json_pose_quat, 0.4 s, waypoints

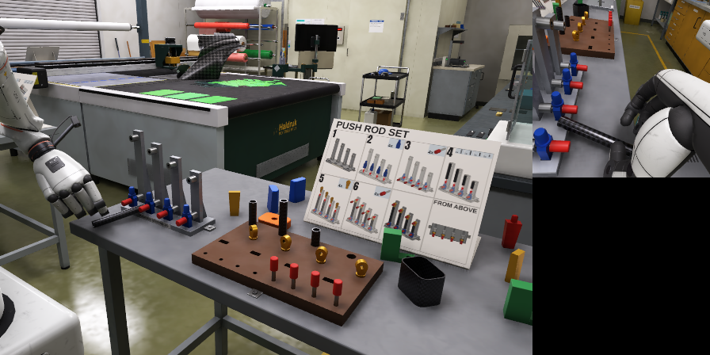R 525 344 15, 40 -19 -90, -34 -94 5, 15, tips 24 40 154, 25 92 156, 9 61 105, -14 57 94, -30 55 85. Base. Camera -53 -539 462, 79 51 -33, 55 -83 2
{"arm": {"position": [0.525, 0.344, 0.015], "rotation": [0.062, 0.961, -0.161, 0.217], "gripper": 0.015, "thumb": [0.024, 0.040, 0.154], "index": [0.025, 0.092, 0.156], "middle": [0.009, 0.061, 0.105], "ring": [-0.014, 0.057, 0.094], "little": [-0.030, 0.055, 0.085]}, "base": [0.000, 0.000, 0.000]}

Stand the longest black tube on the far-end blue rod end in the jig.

{"arm": {"position": [0.522, 0.345, -0.026], "rotation": [0.065, 0.959, -0.173, 0.216], "thumb": [0.024, 0.040, 0.155], "middle": [0.009, 0.062, 0.105], "ring": [-0.014, 0.057, 0.093]}}
